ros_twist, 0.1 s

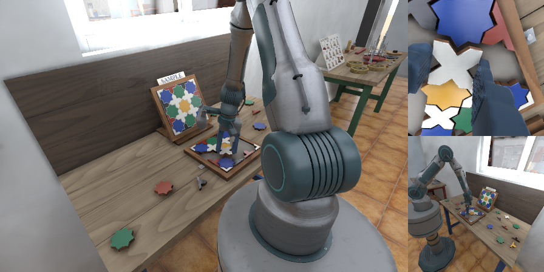R 485 -60 57, 8 17 -98, 42 89 18, 49. Base. Camera -172 272 611, 78 -31 -55, -40 -92 -4

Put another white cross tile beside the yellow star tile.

twist: {linear: {x: 0.003, y: 0.005, z: -0.023}, angular: {x: 0.00, y: 0.00, z: 0.00}}
gripper: {position: 0.039}
cmd_vel: {linear: {x: 0.000, y: 0.000}, angular: {z: 0.00}}
